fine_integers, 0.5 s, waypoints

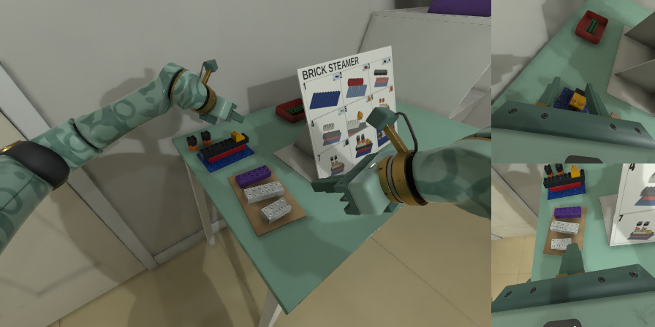R 533 -34 116, 36 61 -70, 86 -51 0, 0. L 746 223 110, 71 -28 -64, -36 -93 0, 48. Base. Camera 257 26 394, 71 23 -67, 31 -95 0
53284,-3434,11631,-22509,-12785,-9378,0,74643,22274,11024,26662,-4966,12447,4763,0,0,0

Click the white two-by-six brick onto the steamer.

53285,-3445,11625,-22524,-12785,-9383,0,63507,17100,9514,24545,-8565,11702,4763,-5,2,3
